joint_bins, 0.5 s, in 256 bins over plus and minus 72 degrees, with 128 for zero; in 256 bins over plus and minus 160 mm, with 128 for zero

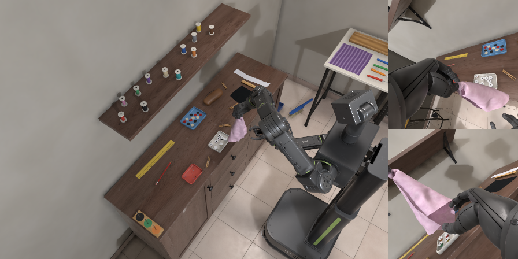R joints 0 15 -44 103 -84 -40 172, 494 -16 356, 74 67 -4, 66 -73 17, 38, tips 13 14 105, 20 65 105, 5 65 105, -8 34 56, -18 33 50. L joints 133 2 -133 90 102 -70 114, 554 38 546, 0 0 -100, -77 -64 0, 0, tips 14 -38 102, 20 -47 104, 5 -45 103, -9 -36 47, -18 -35 43. Torso joints 770. Base. Camera 82 909 1903, 38 -41 -83, -80 -60 -7

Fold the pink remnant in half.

132 113 131 115 121 133 128 120 128 128 128 128 128 128 128 128 128 128 128 128 128 128 128 128 128 128 128 128 128 128 0 128 128 128 128 128 128 128 128 128 128 128 128 128 128 128 128 128 128 128
